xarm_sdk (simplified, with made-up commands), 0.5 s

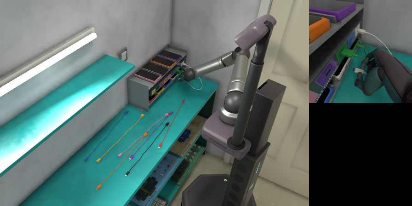R 624 -263 860, 53 10 -84, 19 -98 0, 2, tips 18 34 106, 18 58 108, 6 45 63, -10 43 56, -22 42 51. Base. Camera -466 1209 2165, 52 -57 -64, -73 -68 1
arm.set_servo_cartesian([624.3, -263.4, 859.6, 179.8, -32.9, 11.1])
arm.set_gripper_position(18)
arm.move_thumb(18.2, 34.3, 105.8)
arm.move_index(18.4, 57.8, 107.5)
arm.move_middle(6.4, 44.7, 62.8)
arm.move_ring(-10.0, 43.3, 55.7)
arm.move_little(-21.7, 41.7, 50.8)
base.move(0.0, 0.0, 0.0)

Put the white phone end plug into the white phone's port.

arm.set_servo_cartesian([639.9, -261.9, 859.6, 177.8, -32.9, 9.9])
arm.set_gripper_position(4)
arm.move_thumb(17.8, 39.4, 102.9)
arm.move_index(19.5, 51.8, 104.3)
arm.move_middle(6.5, 44.5, 63.1)
arm.move_ring(-10.3, 42.7, 55.8)
arm.move_little(-21.3, 41.8, 51.0)
base.move(-0.1, 0.0, 0.0)
